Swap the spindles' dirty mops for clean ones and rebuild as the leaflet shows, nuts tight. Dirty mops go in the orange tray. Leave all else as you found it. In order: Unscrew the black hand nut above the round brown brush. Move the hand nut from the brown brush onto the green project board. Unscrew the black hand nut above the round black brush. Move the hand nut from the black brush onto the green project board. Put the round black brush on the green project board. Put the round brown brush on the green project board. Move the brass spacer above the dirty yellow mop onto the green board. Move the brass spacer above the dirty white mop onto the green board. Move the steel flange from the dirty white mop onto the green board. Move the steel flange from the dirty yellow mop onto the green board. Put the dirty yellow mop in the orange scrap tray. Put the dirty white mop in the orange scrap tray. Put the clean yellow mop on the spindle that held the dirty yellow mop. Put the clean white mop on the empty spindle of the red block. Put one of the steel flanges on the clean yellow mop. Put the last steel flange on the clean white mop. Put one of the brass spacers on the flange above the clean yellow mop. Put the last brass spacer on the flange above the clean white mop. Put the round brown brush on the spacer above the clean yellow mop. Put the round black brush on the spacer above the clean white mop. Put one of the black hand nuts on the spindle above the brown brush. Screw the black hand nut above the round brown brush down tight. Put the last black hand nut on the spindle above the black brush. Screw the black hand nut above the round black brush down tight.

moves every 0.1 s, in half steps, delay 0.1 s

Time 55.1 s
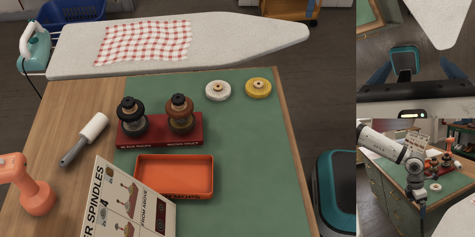C549 R597681522500600499520501598110e663583469

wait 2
Re497494503
R500502500e494486505
Re491480508
Re490476509
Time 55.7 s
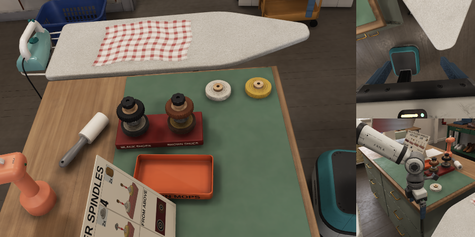C549 R597681522500600499520501598110e662582469

Re488470511
Re485466511
Re484464512
Re482466513
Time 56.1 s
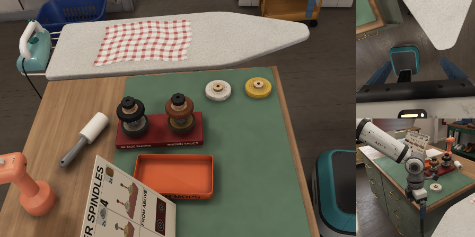C549 R597681522500600499520501598110e660576471

Re482466513
Re482466513
Re482468513
Re484472512
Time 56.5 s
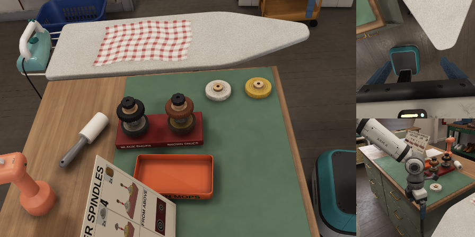C549 R598681522500600499520501598110e656569474

R500498500e488478511
Re491484508
hold
hold
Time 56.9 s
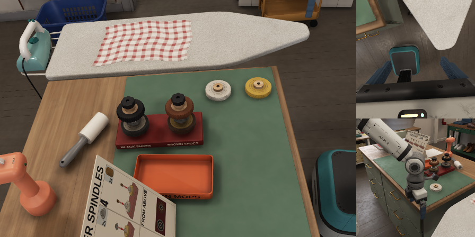C549 R597681522500600499520501598110e653564477

hold
hold
hold
B499500501
B492500509
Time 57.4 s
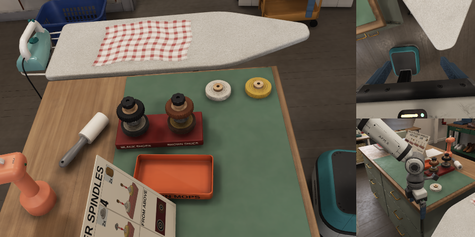C549 R597681522500600499520501598110e653564477

B481500521
B469499537
R506496497 B460499551
R500498497 B454499562
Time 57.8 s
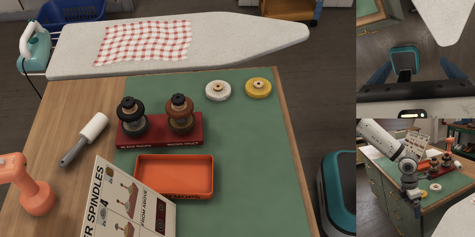C549 R604681516500600499516501599110e660564474

B451498572
R500500497 B452498576
B457499575
B464499570
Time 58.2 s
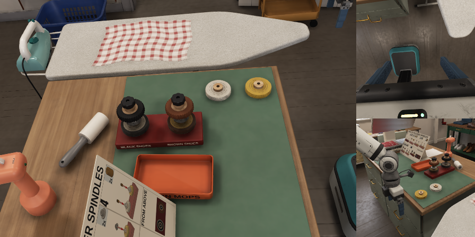C549 R617681501500600499504501600110e677564467

B474497557
R501500504 B487498540
B500497527
R493504501 B509496520
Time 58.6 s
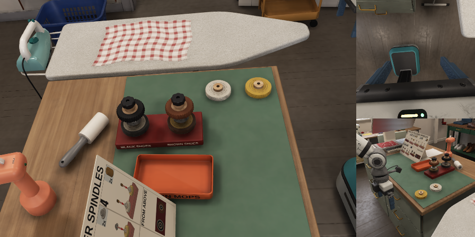C549 R620681488500600500493500600110e686564460

B519496526
B528496536
R496500496 B535497547
B541498559
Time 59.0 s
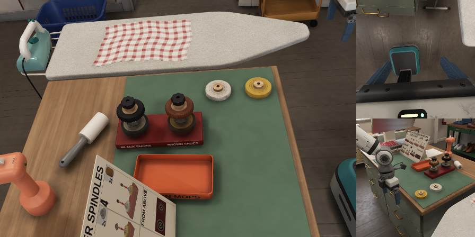C549 R610681485500600499491501600110e678564459

B546500570
R497500497 B548502574
B547503576
B544504574
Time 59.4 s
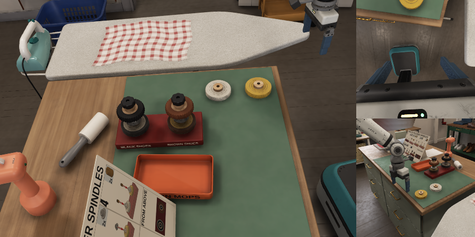C549 R587681470500600500480501598110e659564452

B539506564
B533507553
B525509539
B515510520
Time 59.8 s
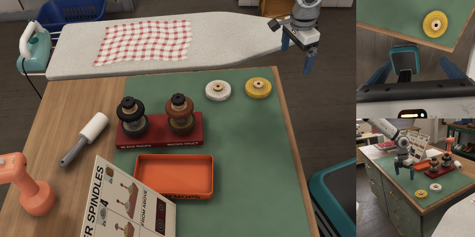C549 R569681450501600500466501594110e642564442

R504498504 B507511500
B508512486
R503498503 B516512472
B526511454
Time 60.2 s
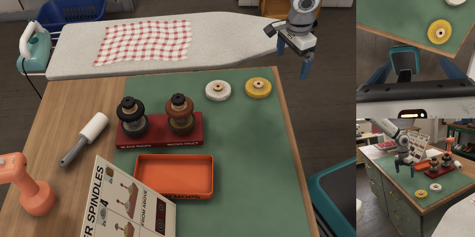C549 R566681446500600499464501593110e637564439

R494504500 B535509432
B542507413
R500500503 B547505399
R500500503 B550502388
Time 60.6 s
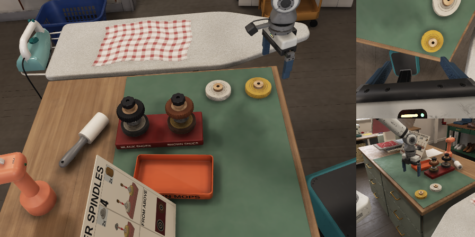C549 R554681451500600499471501596110e626564438

B551501382
B548499386
B542497396
B533495414
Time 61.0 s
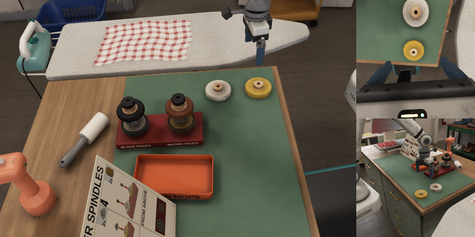C549 R541681470500600499490501600110e609564442

R503498500 B524492441
B514490468
R501498499
R503498495
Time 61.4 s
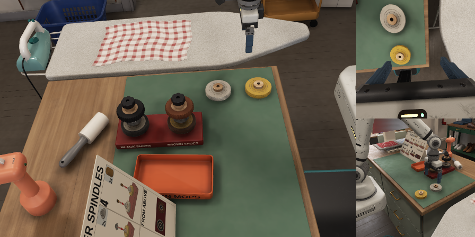C549 R538681483500600499504501600110e601564447

R502498496
hold
hold
hold
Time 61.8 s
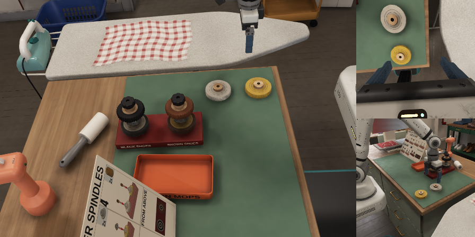C549 R538681483500600499504501600110e601564447

hold
hold
B500500500
B504500500
B512500501
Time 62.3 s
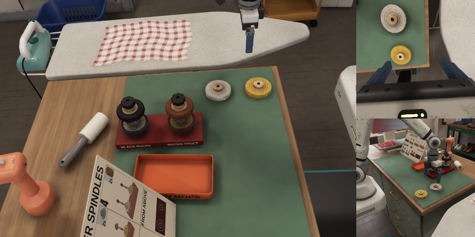C549 R539681482500600499504501600110e601564447

B519500501
B520500504
B514500504
hold
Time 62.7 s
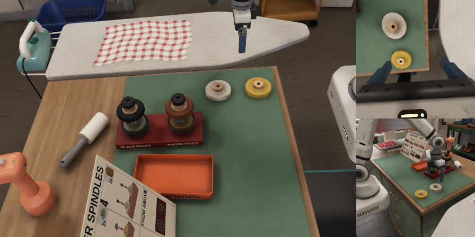C549 R532681483500600499505501600110e595564448

hold
hold
hold
hold
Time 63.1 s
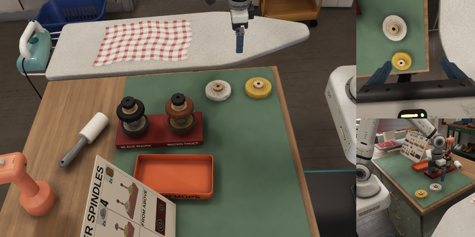C549 R531681483500600499505501600110e593564448

hold
R485496481500522500460 B500500500
R465494461501548501460
R447492438501572501460
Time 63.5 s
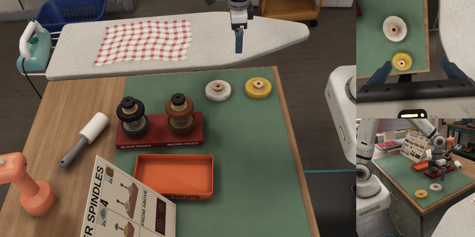C549 R530681482500600499510501599107e593564447

R439490426500588500460
R433488420500598500465
R431488420499600501500
R431488420499600501500
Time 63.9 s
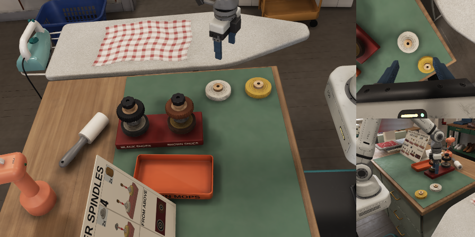C549 R518679468500600501564499576071e588565442

R432488418499598501500
R431488420499598501500
R431490420499600501500
R431492420499600501500
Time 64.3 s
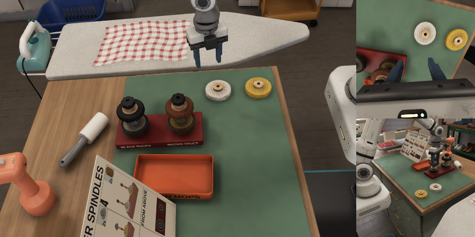C549 R503676451501600500599499516054e580568437

R432494418500598503500
R433494420500598503500
R437496424499594501500
R449498441499574501500
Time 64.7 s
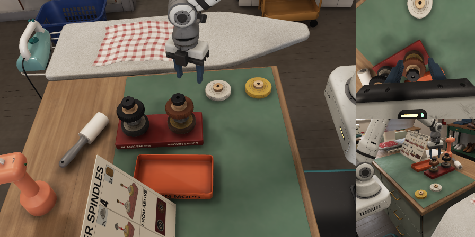C549 R489675434500600501585500447054e571573431

R467500460499548501500
R484498479499524501500
hold
R500500500500502500500
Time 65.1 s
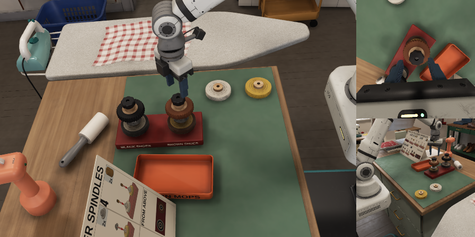C549 R481675425500600500559500419054e565577427

hold
hold
R499520499501528501500
R499540496501550501500
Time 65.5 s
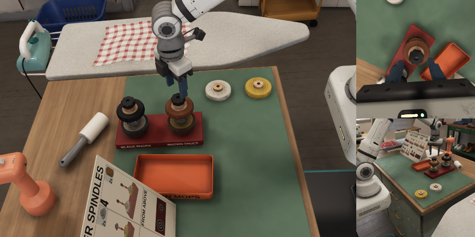C549 R481675425500600500556500417054e565577427

R499550496500540500500
R499544499
R501528501
hold
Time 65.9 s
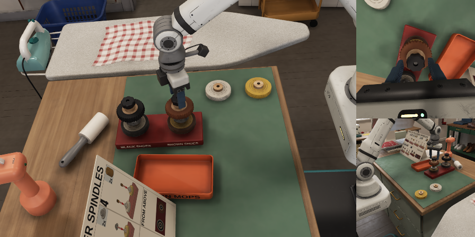C549 R480684424500600500536500407054e561580427

hold
hold
R500498500500502500460
R500498500500502500460
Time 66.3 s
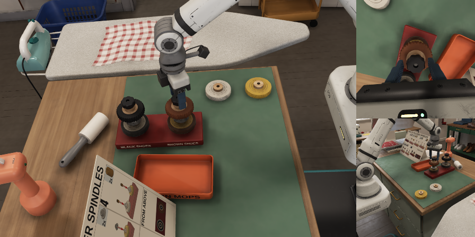C549 R481685425500600500536500407054e561580427

R500500500500500500460
R500500500500500500460
R500500500500500500460
hold
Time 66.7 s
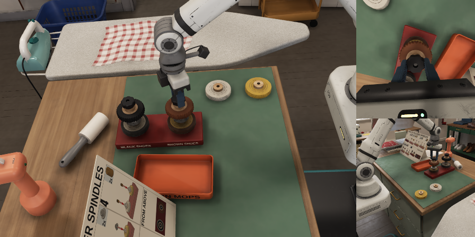C549 R481685424500600500535500406036e561580427

R500500500500492500500
R500500500500452500500
R500500500500406500500
R500500500500382500500
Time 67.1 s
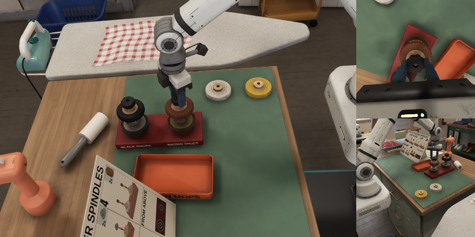C549 R481685424500600500556500417036e561580427

R500500500500378500500
R500500500500378500500
R500500500501378499500
R500500500501378499500
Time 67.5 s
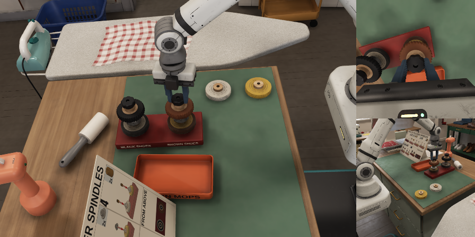C549 R481685424500600500599500490036e561580427

R500500500501378499500
R500500500501378499500
R500500500503378500500
R500500500503378500500
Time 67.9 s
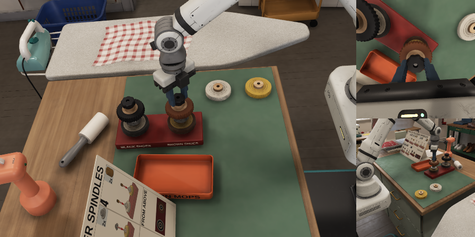C549 R481685424500600499571501570036e561580427

R500500500503378500500
R500500500503378500500
R500500500503378500500
R500500500503378500500
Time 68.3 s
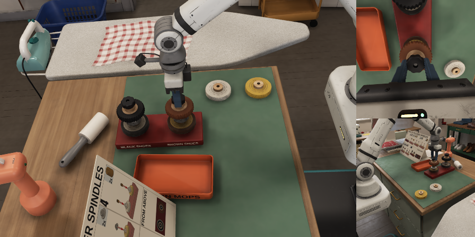C549 R481685424500600499492501600036e561580427

R500500500503378500500
R500500500504378502500
R500500500503378503500
R500500500503378503500
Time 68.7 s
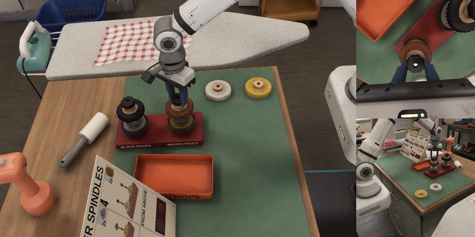C549 R481685424501600499418501557036e561580427

R500500500503378503500
R500500500501378501500
R500500500501378501500
R500500500501378501500
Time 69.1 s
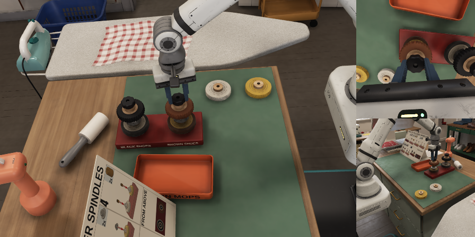C549 R481684424501600499404501473036e561580427

R500500500501378501500
R500500500500378503500
R500500500500386503500
R500500500500426503500
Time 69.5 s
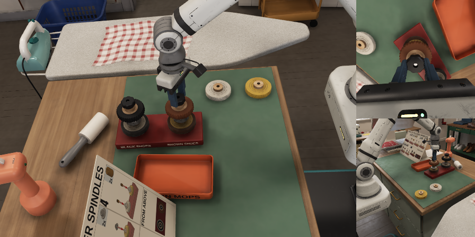C549 R481684424501600500459500409036e561580427

hold
hold
hold
R500500500500500503511
hold
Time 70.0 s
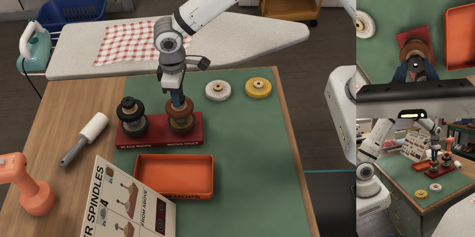C549 R481684424501600500480500402036e561580427

hold
hold
hold
R500498500500500500500
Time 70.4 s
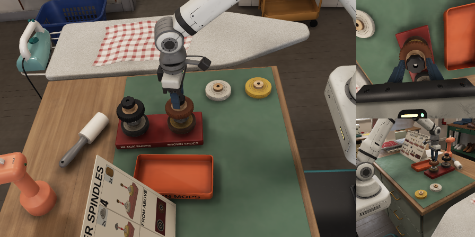C549 R481685424500600500480500402047e561580427

R500498500500524500500
R500500500500570500500
R500500500499604501500
R500500500499616501500
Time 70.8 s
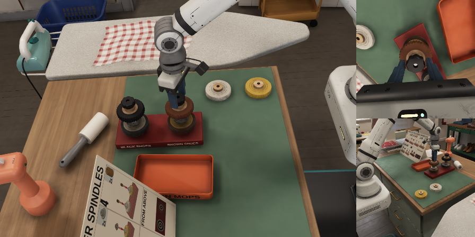C549 R481684424500600500450500413047e561580427

R500498500500616500500
R500498500500616500500
R500500500499618501500
R501500501499618501500
